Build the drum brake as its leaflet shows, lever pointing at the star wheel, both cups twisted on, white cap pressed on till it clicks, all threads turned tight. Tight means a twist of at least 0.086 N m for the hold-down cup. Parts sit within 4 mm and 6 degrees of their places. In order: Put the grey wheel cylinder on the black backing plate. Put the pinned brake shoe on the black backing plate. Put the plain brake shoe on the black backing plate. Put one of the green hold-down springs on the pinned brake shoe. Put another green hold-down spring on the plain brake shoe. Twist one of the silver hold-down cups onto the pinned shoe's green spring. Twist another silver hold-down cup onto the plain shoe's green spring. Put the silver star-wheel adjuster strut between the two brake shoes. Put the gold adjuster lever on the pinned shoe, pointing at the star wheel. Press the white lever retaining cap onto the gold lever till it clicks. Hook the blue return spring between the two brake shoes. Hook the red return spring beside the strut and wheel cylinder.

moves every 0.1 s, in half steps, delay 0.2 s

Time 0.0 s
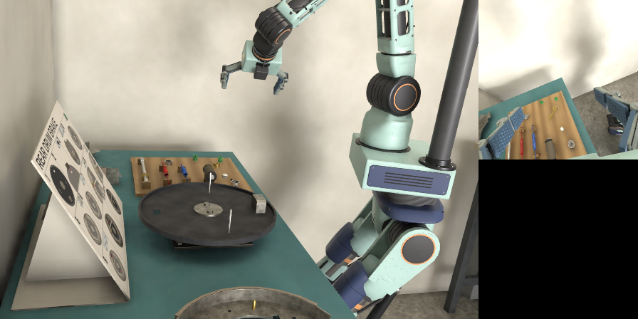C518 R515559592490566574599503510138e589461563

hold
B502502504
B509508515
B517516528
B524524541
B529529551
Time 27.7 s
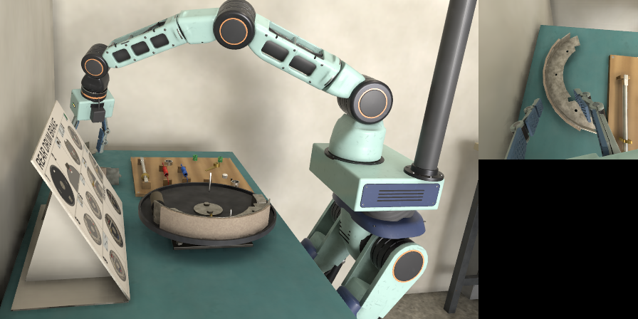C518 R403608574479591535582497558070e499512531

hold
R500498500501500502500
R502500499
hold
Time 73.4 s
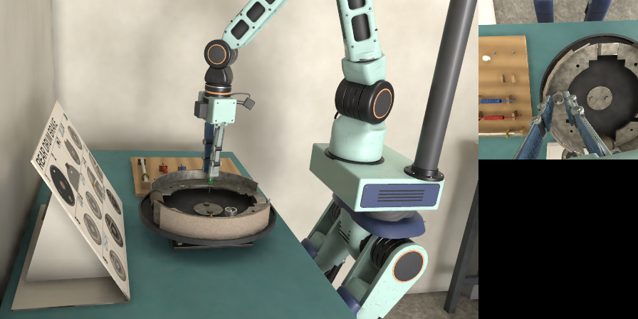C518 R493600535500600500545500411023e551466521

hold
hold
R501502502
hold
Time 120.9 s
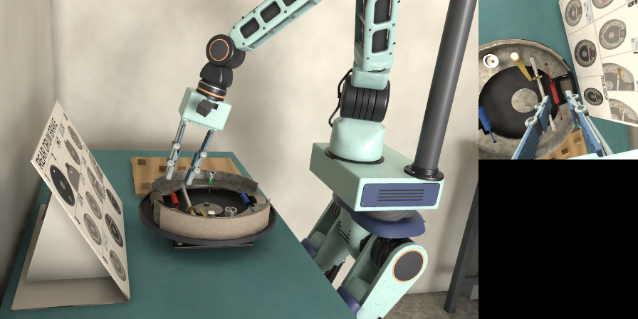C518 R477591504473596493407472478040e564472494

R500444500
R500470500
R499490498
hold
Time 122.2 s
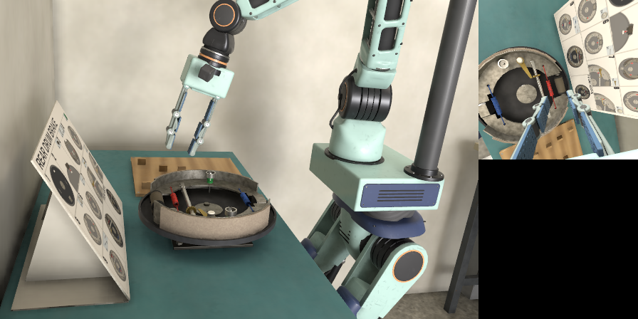C518 R476576503473596493407472478040e573469497

done
